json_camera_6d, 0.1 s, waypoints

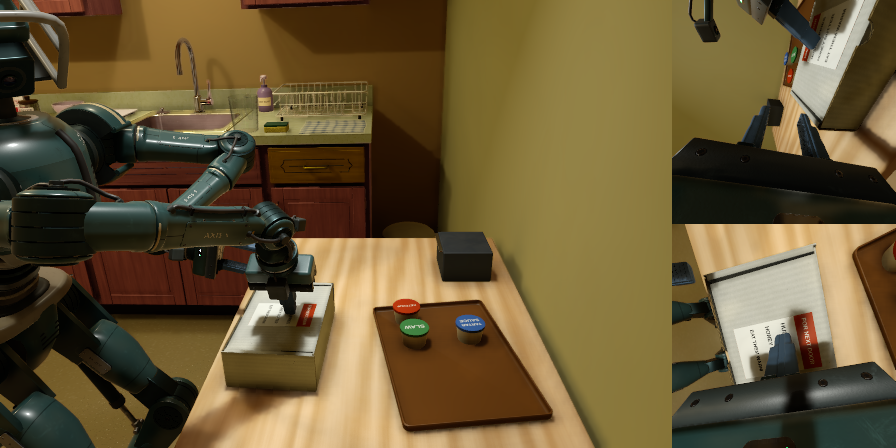R -85 151 942, 9 71 70, 99 1 -13, 0. L -162 71 1033, 97 22 -4, -19 89 41, 40. Base. Camera 588, -4 -92 -39
{"right": {"position": [-0.085, 0.151, 0.942], "rotation": [0.104, -0.703, 0.704, 0.991, 0.012, -0.134], "gripper": 0.000}, "left": {"position": [-0.162, 0.071, 1.033], "rotation": [-0.131, 0.389, -0.912, -0.188, 0.893, 0.408], "gripper": 0.040}, "base": [0.000, 0.000, 0.000]}

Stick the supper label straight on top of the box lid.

{"right": {"position": [-0.089, 0.151, 0.944], "rotation": [0.105, -0.702, 0.705, 0.992, 0.019, -0.128], "gripper": 0.000}, "left": {"position": [-0.162, 0.071, 1.033], "rotation": [-0.120, 0.387, -0.914, -0.184, 0.896, 0.404], "gripper": 0.040}, "base": [0.000, 0.000, 0.000]}
